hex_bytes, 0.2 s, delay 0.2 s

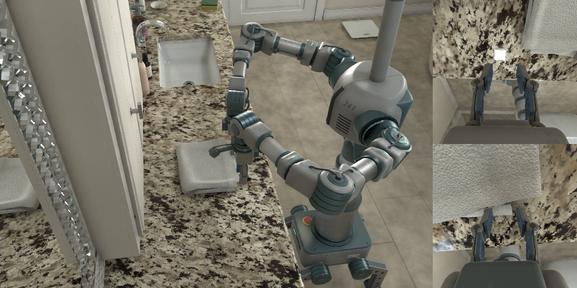R 62 1179 1196, -1 100 -6, 4 6 100, 41. L 77 1063 952, -1 100 1, -13 -1 99, 41. Base. Camera 1210, 0 70 72, 100 0 0

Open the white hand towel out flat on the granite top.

7FC80280680080080092480080080080080080092C800800800
